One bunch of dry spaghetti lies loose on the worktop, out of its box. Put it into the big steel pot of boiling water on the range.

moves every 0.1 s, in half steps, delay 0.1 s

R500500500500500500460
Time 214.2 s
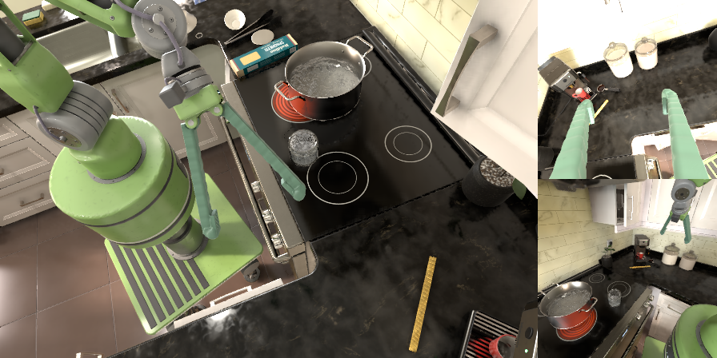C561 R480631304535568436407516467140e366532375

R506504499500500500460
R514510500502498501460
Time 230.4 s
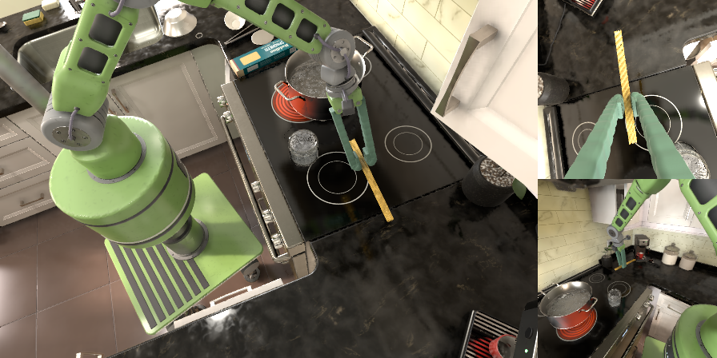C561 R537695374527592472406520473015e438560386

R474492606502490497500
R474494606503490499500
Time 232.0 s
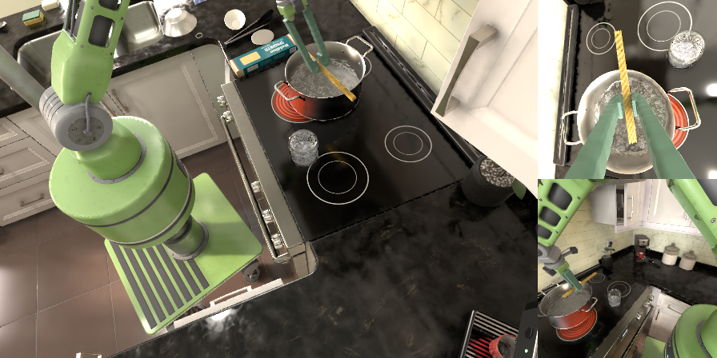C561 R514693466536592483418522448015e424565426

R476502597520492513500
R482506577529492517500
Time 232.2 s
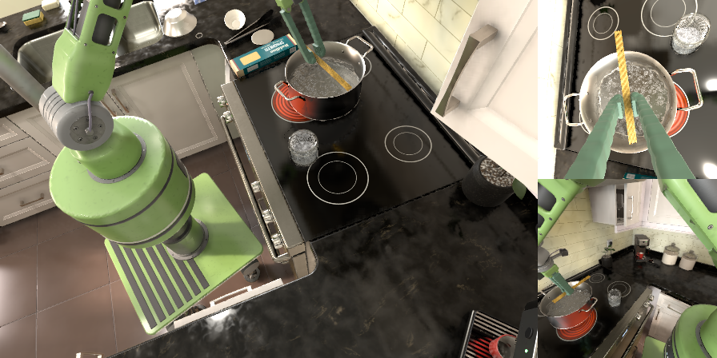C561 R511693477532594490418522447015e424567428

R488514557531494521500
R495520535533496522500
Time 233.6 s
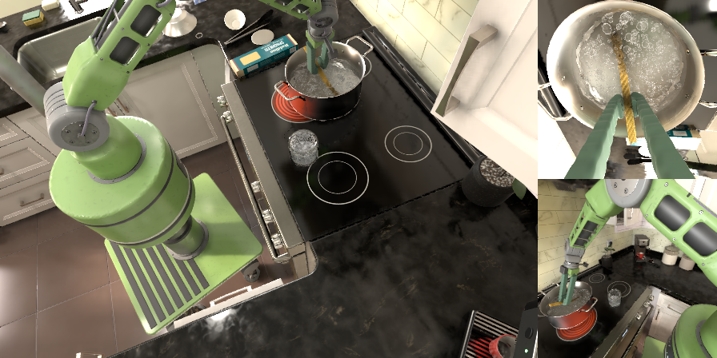C561 R514712481498592538413518453015e446579414

hold
R500500500500500500517
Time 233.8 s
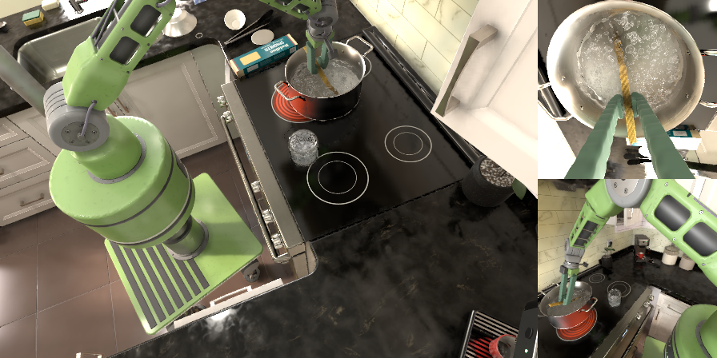C561 R514712481498592538413518453015e446579414

hold
hold
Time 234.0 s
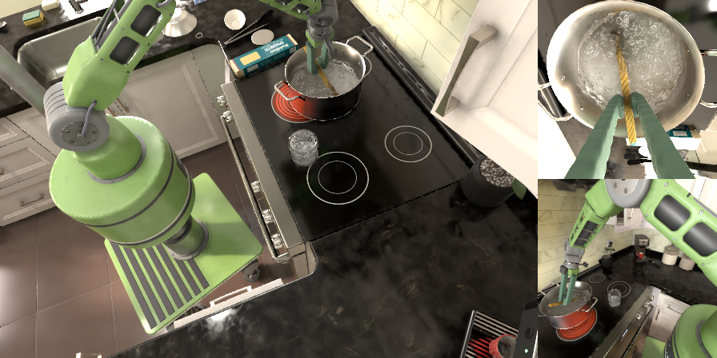C561 R514712481498592538413518453015e446579414

hold
hold
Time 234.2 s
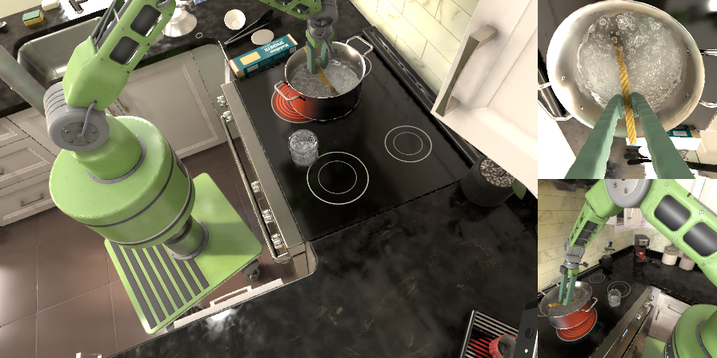C561 R514712481498592538413518453019e446579414

hold
hold
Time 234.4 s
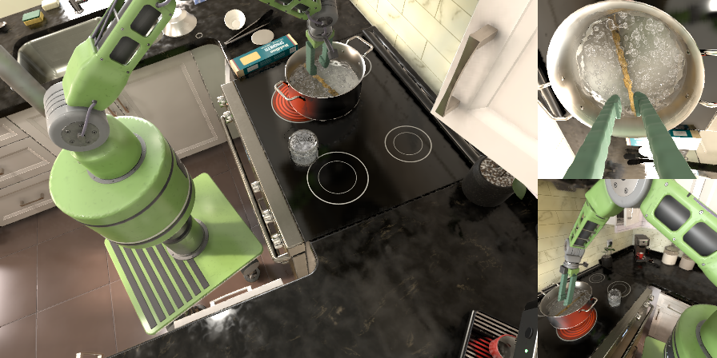C561 R514712481498592538413518453032e446579414

hold
R500498500500500500540
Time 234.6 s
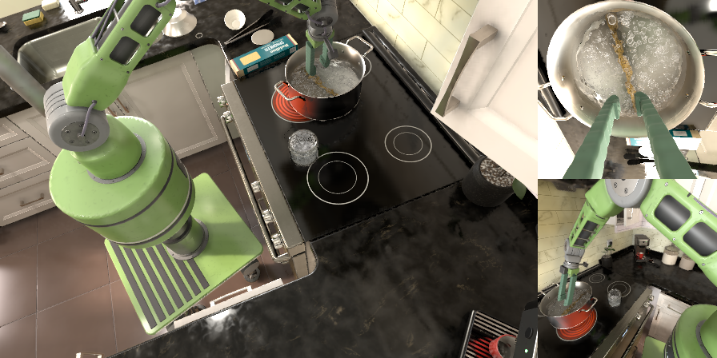C561 R514712481498592538413518453032e446579414

R500488500500500500540
R497470498500500500540
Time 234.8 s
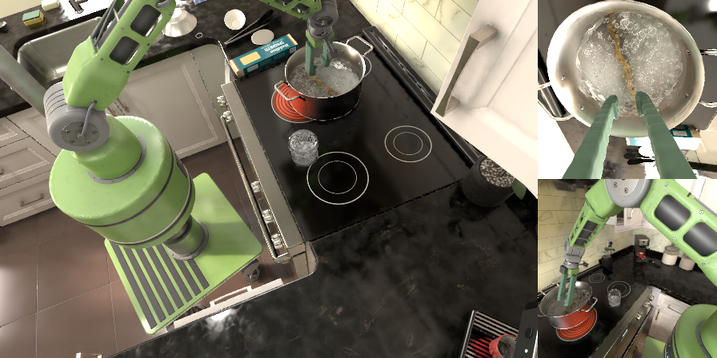C561 R514711481498592538413518453044e445579414

R488444492500500500540
R480422484500500500540
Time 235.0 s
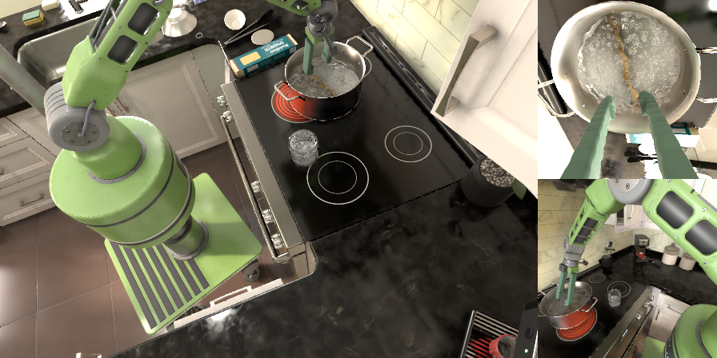C561 R513706481498592539413518453061e443575413

R458420469500500500535
R438430456
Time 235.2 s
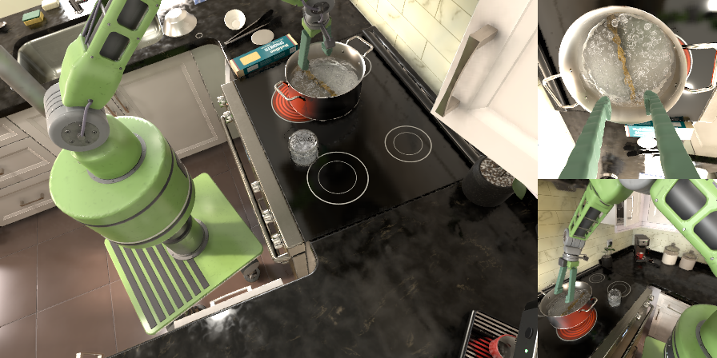C561 R509697478499592539413518454079e438567410

R423446446
R417462441
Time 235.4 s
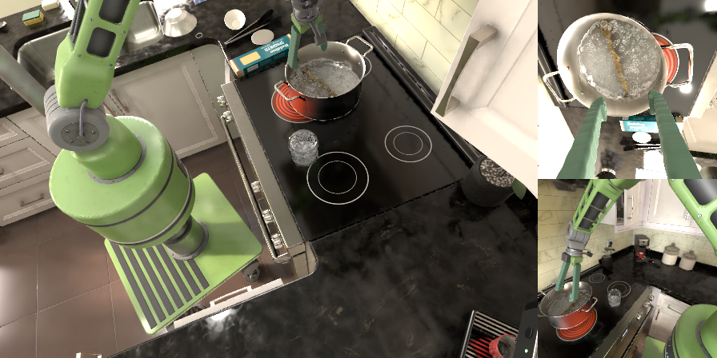C561 R501690472500592539413519454096e430558405

R418476442
R428484446
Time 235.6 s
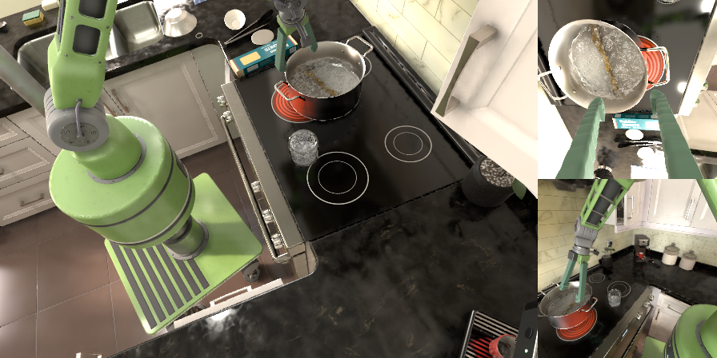C561 R492687465500592539413519454096e423552401

R445492460
R465496476
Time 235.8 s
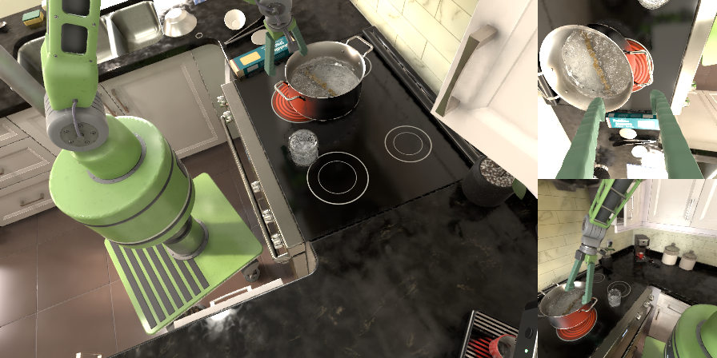C561 R485686461500592539413519454096e418548398

R485500490
hold
